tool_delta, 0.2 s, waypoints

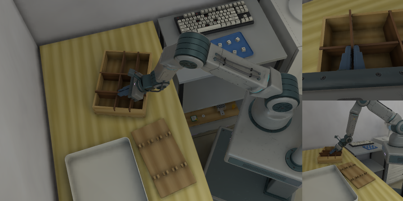R -196 1370 799, -78 62 9, 11 0 99, 4. Camera 1451, -4 87 48, 100 5 0

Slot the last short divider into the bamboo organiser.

R489500507501500500496
